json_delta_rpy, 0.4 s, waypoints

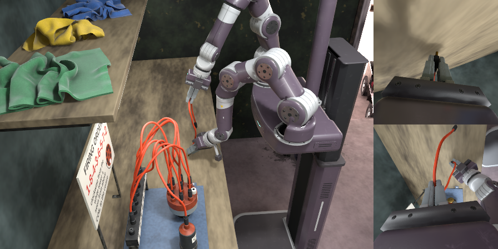R 408 -100 1119, 39 -1 -92, -92 8 -39, 6. L 415 -82 852, 62 -34 -71, 74 54 39, 14. Base. Camera 416 1068 1831, 1 -81 -58, -100 3 -6

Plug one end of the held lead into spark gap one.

{"right": {"position": {"x": 0.1, "y": -0.1, "z": 0.1}, "rotation": {"roll": -0.1, "pitch": 0.0, "yaw": 0.0}, "grip": 0.00}, "left": {"position": {"x": 0.0, "y": 0.1, "z": -0.1}, "rotation": {"roll": -0.1, "pitch": 0.0, "yaw": 0.0}, "grip": 0.00}, "base": {"forward": 0.0, "left": 0.2, "turn_left": 0.0}}
